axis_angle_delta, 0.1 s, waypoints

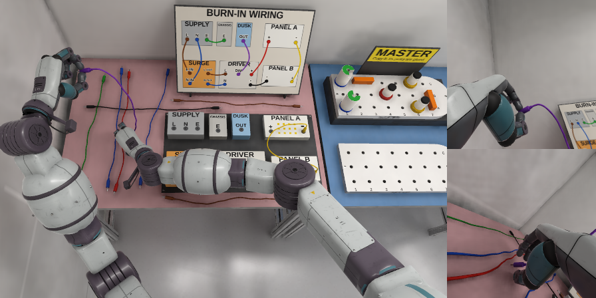R 826 302 33, 49 1 -87, 81 37 45, 33, tips 21 31 153, 34 85 155, 9 85 155. L 853 352 433, 55 -52 -65, -78 -4 -63, 0, tips 24 -45 133, 27 -70 135, 9 -56 79. Base. Camera 216 198 1201, 38 -18 -91, -28 -96 7

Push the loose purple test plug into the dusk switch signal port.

right position: -0.1 0.0 0.1; rotation: -0.89 -0.42 0.18 0.3; gripper: 3.3; thumb: 0.0 0.0 0.0
left position: -0.1 -0.1 0.0; rotation: 0.16 0.01 0.99 0.5; gripper: 0.1; thumb: 0.2 -1.1 -0.5; index: 0.2 1.1 -0.6; middle: 0.0 0.0 0.0
base: 0.0 0.0 0.0
